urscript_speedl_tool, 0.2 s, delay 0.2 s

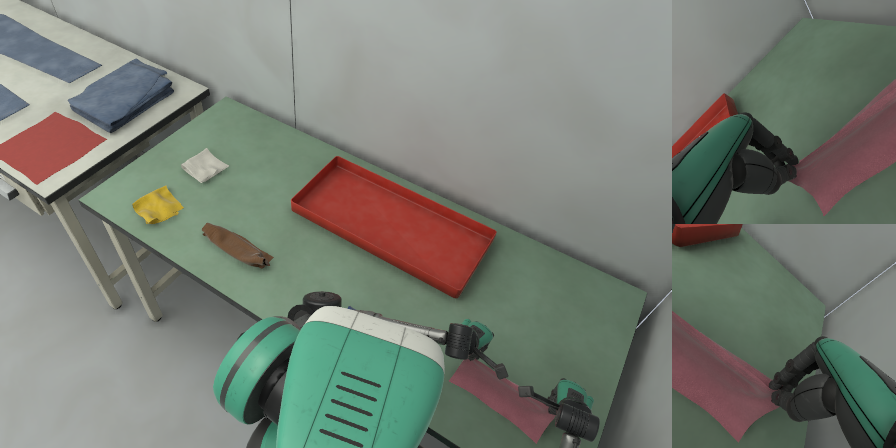R 540 1168 456, 3 100 4, 54 -5 84, 0, tips 16 40 124, 25 49 125, 7 50 125, -10 43 56, -22 42 51. L 374 1168 588, 2 100 1, -70 2 -72, 0, tips 16 -41 125, 24 -51 126, 6 -49 124, -10 -43 56, -22 -42 51. Base. Camera 1274, 2 76 65, 100 -3 0

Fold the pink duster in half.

speedl(in_tool([-0.001, 0.015, -0.052, -0.07, -0.03, 0.00]), a=5) # right
rq_move(255) # right
set_thumb([0.000, 0.000, 0.000]) # right
set_index([0.000, 0.000, 0.000]) # right
set_middle([0.000, 0.000, 0.000]) # right
set_ring([0.000, 0.000, 0.000]) # right
set_little([0.000, 0.000, 0.000]) # right
speedl(in_tool([0.004, -0.013, -0.056, 0.06, 0.02, 0.00]), a=5) # left
rq_move(255) # left
set_thumb([0.000, 0.000, 0.000]) # left
set_index([0.000, 0.000, 0.000]) # left
set_middle([0.000, 0.000, 0.000]) # left
set_ring([0.000, 0.000, 0.000]) # left
set_little([0.000, 0.000, 0.000]) # left
set_base([0.000, 0.000, 0.00])
